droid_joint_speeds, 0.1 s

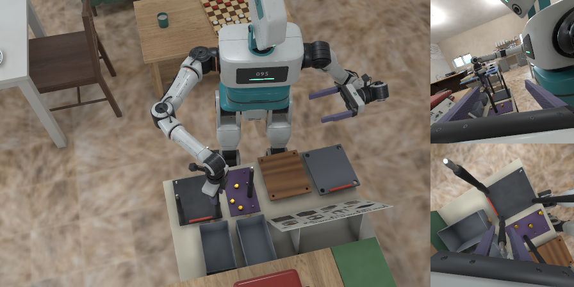R joints 93 31 -86 73 -89 96 160, 561 -201 190, 0 0 -100, -88 48 0, 40. L joints -15 31 48 132 -46 92 -57, 264 216 334, 20 -98 -7, -96 -18 -19, 128. Torso joints 339. Base. Camera 1310 -186 1819, -52 -1 -85, 4 100 -3

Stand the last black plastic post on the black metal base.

[0.04, -0.01, 0.02, -0.01, 0.02, 0.04, 0.00, 0.69, 0.00, 0.00, 0.00, 0.00, 0.00, 0.00, 0.00, 0.00, 0.001, 0.000, 0.000, 0.00]
